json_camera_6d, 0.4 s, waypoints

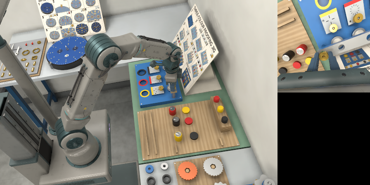R 168 -29 1240, 14 64 76, 18 -77 61, 26. Base. Camera 1037, -14 -64 -75
{"arm": {"position": [0.168, -0.029, 1.240], "rotation": [-0.973, -0.050, 0.226, 0.182, -0.768, 0.613], "gripper": 0.026}, "base": [0.000, 0.000, 0.000]}

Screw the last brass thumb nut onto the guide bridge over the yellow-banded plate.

{"arm": {"position": [0.168, -0.027, 1.243], "rotation": [-0.954, -0.112, 0.277, 0.262, -0.762, 0.593], "gripper": 0.000}, "base": [0.000, 0.000, 0.000]}
